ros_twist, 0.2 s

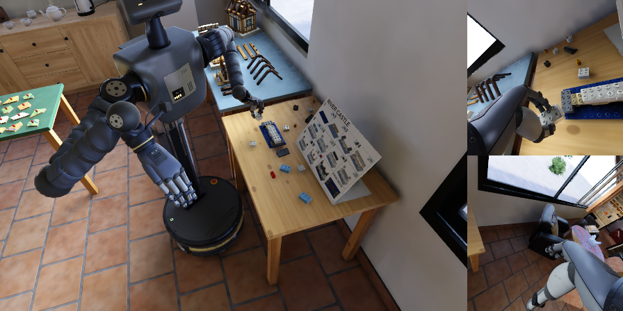R 469 -318 499, 0 0 -100, 100 0 0, 96, tips 15 -12 123, 21 106 124, 4 106 125, -13 107 122, -28 104 102. L 128 440 87, 0 1 -100, -13 -99 -1, 27, tips 16 -23 124, 24 -65 126, 6 -65 125, -10 -42 56, -22 -41 51. Base. Camera 911 -512 1075, -50 47 -73, 74 66 -8

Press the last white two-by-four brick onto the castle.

right_twist: {linear: {x: 0.000, y: 0.000, z: 0.000}, angular: {x: 0.00, y: 0.00, z: 0.00}}
right_gripper: {position: 0.096}
right_thumb: {thumb_x: 0.000, thumb_y: 0.000, thumb_z: 0.000}
right_index: {index_x: 0.000, index_y: 0.000, index_z: 0.000}
right_middle: {middle_x: 0.000, middle_y: 0.000, middle_z: 0.000}
right_ring: {ring_x: 0.000, ring_y: 0.000, ring_z: 0.000}
right_little: {little_x: 0.000, little_y: 0.000, little_z: 0.000}
left_twist: {linear: {x: 0.092, y: 0.025, z: 0.010}, angular: {x: -0.03, y: 0.01, z: -0.75}}
left_gripper: {position: 0.012}
left_thumb: {thumb_x: 0.000, thumb_y: 0.000, thumb_z: 0.000}
left_index: {index_x: 0.000, index_y: 0.000, index_z: 0.000}
left_middle: {middle_x: 0.000, middle_y: 0.000, middle_z: 0.000}
left_ring: {ring_x: 0.000, ring_y: 0.000, ring_z: 0.000}
left_little: {little_x: 0.000, little_y: 0.000, little_z: 0.000}
cmd_vel: {linear: {x: 0.000, y: 0.000}, angular: {z: 0.00}}
